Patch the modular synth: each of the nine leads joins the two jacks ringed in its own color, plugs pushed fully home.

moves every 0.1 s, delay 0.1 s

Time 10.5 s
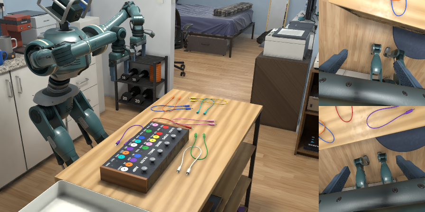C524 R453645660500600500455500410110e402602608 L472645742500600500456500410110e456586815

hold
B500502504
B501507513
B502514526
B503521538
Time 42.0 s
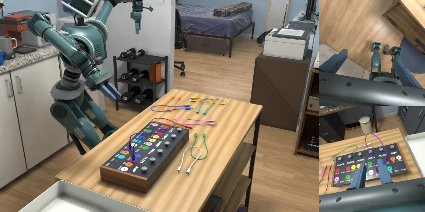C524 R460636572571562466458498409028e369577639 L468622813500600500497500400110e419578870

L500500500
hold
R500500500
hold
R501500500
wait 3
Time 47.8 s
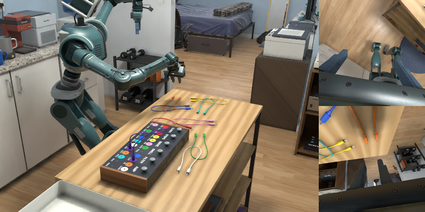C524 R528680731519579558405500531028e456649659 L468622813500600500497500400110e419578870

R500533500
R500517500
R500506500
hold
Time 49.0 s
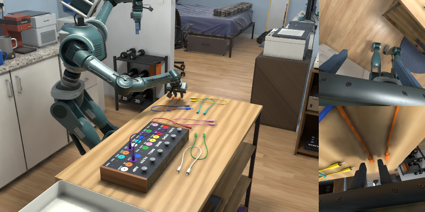C524 R533703736518579559405499530028e457658668 L468622813500600500497500400110e419578870

R501508501e501500501
hold
hold
hold
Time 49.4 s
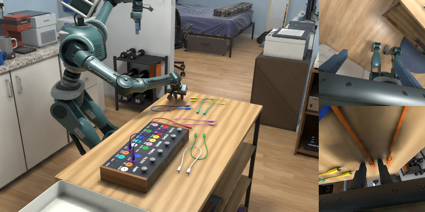C524 R533706737518579559405500530028e457659669 L468622813500600500497500400110e419578870

R500500500500500500472
hold
hold
hold
hold
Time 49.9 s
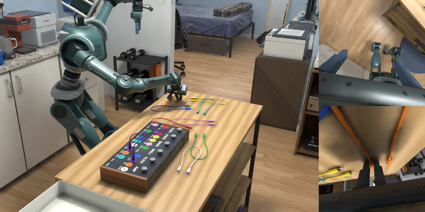C524 R533706737518579559405500530011e457659669 L468622813500600500497500400110e419578870

hold
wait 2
R499490500
R499479500499499500500
R499470498497496500500
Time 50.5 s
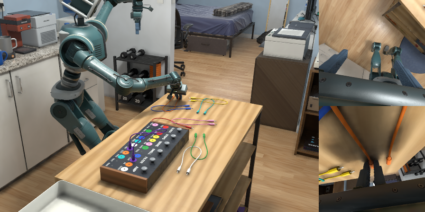C524 R533704737518579559405499530010e457658669 L468622813500600500497500400110e419578870

R498465497495492501500
R496461495492486502500
R495459493488480502500
R494459491484476501500
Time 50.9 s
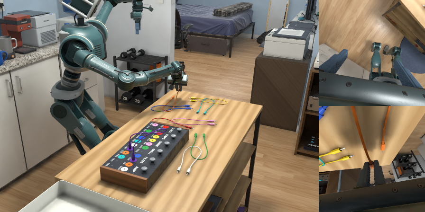C524 R532690736510583555402500519010e461650669 L468622813500600500497500400110e419578870

R494458490483474500500
R495457489483474498500
R496457489483474497500
R497457489483474495500e508458519
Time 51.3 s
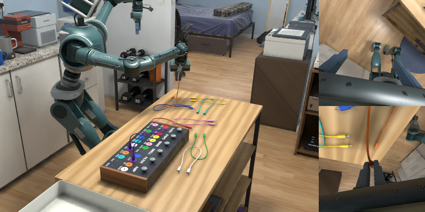C524 R530672732494594535402501482010e468634677 L468622813500600500497500400110e419578870

R498456489483473494500
R498456489485474492500
R499456490486474490500
R500456490487474489500
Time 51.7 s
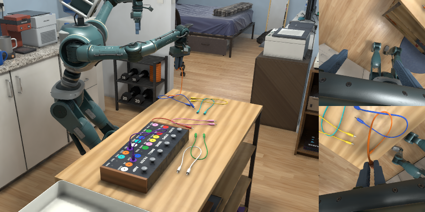C524 R529653727494599509416500446010e470618684 L468622813500600500497500400110e419578870

R501456490487473488500e494468496
R501455491489473487500e491466490
R501455492491474486500e491471487
R502455493492474485500e490477484
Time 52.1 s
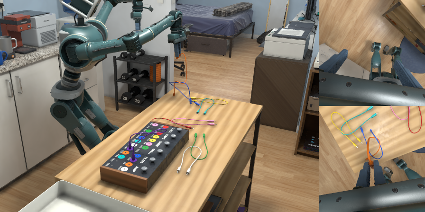C524 R529634723512599492443500418010e468605683 L468622813500600500497500400110e419578870

R502455493493474485500e489480482
R502454494495474484500e488483479
R502454495497474483500e487487477
R502454496499474483500e488491477
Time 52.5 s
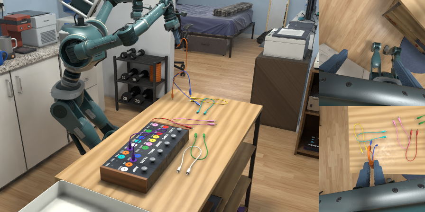C524 R530614720538592492479500402010e463596675 L468622813500600500497500400110e419578870

R501453497500474483500e487492477
R500452498502474483500e487494477
R500453499503474483500e490499480
R500455499504475485500e493504484
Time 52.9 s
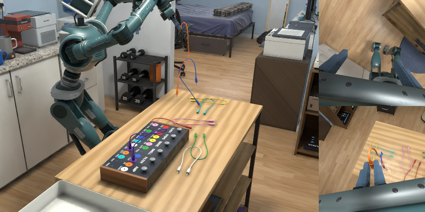C524 R530594719560580511517500401010e458592665 L468622813500600500497500400110e419578870

R499458499505476486500
R499466499505481489500
R499476500505487492500
R500488501503493496500
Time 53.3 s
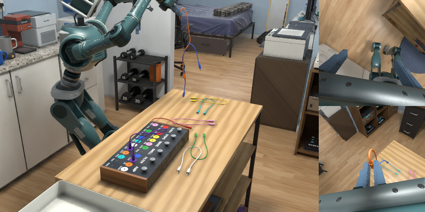C524 R530577718566565537549500413010e455593660 L468622813500600500497500400110e419578870

R500496500
hold
hold
hold
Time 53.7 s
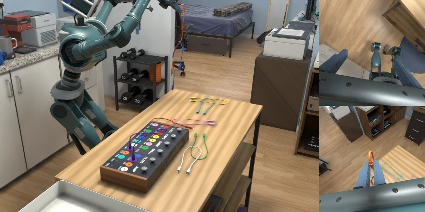C524 R530574718566562543554500416010e455594659 L468622813500600500497500400110e419578870

hold
hold
hold
hold
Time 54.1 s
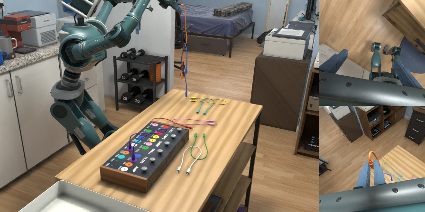C524 R530574718566562542554500416010e455594660 L468622813500600500497500400110e419578870

hold
R500500500500499499500
hold
R500500500500500500500
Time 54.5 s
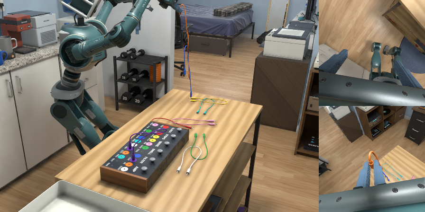C524 R530574718566562543554500416010e455594659 L468622813500600500497500400110e419578870

hold
hold
hold
hold
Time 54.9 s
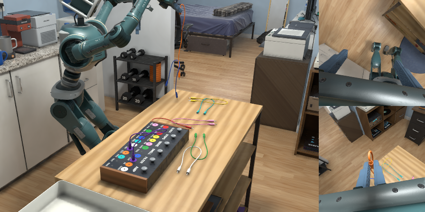C524 R530574718566562543554500416010e455594659 L468622813500600500497500400110e419578870

hold
hold
hold
hold
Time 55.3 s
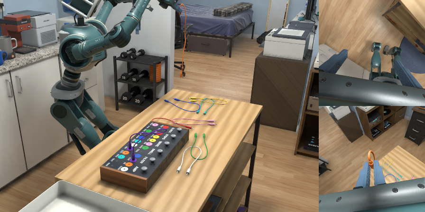C524 R530574718566562543554500416010e455594659 L468622813500600500497500400110e419578870

hold
hold
hold
hold
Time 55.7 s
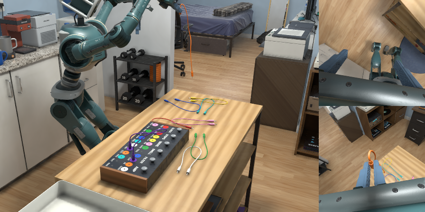C524 R530574718566562543554500416010e455594659 L468622813500600500497500400110e419578870

hold
hold
hold
hold
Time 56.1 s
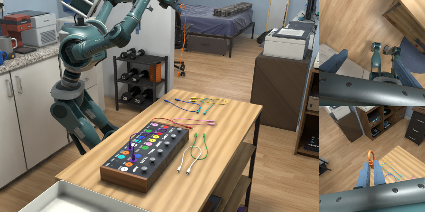C524 R530574718566562543554500416010e455594659 L468622813500600500497500400110e419578870

hold
hold
hold
hold
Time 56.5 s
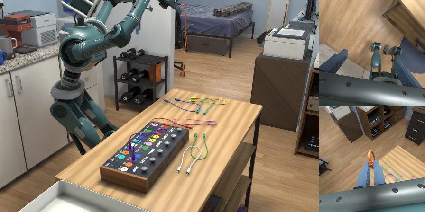C524 R530574718566562543554500416010e455594659 L468622813500600500497500400110e419578870

hold
hold
hold
B499497496
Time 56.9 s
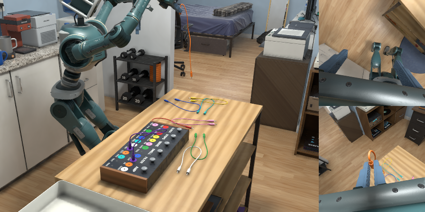C524 R530574718566562543554500416010e455594659 L468622813500600500497500400110e419578870

B498492491
B497486486
B495481482
B494477478
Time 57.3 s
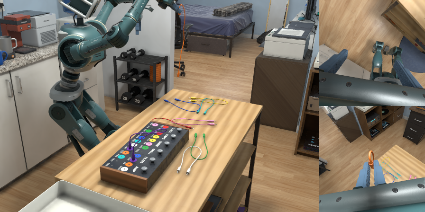C524 R528574712567562541552500415010e452594655 L468622809500600500495500400110e421578866

B493474474
B492471470
B491468467
B490465465
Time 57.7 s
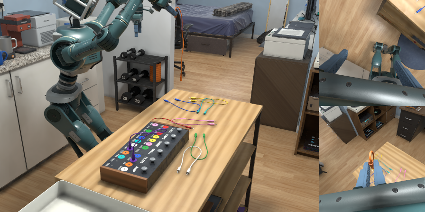C524 R521574691570562536546500411010e441594639 L469622791500600500487500401110e426578852

B490463463
B490463462
R500500500 B490463461
B490463462
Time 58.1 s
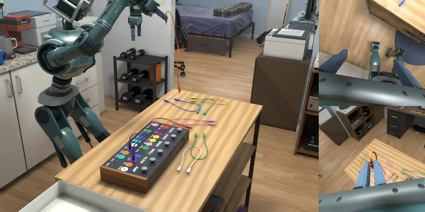C524 R509574661574562528536500407010e423594618 L467622766500600500477500403110e431578832

B490463463
B490465464
B491468467
B492471470
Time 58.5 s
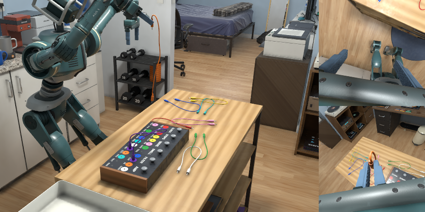C524 R492574632576562520525500403010e403594599 L463622742500600500466500406110e435578810

B493473473
B494477477
B495481481
B496486486
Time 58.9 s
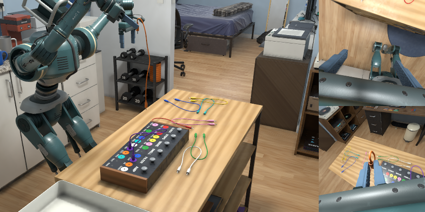C524 R478574612578561514517500402010e387594587 L458622724500600500458500409110e435578795

B498491491
B499496496
hold
hold
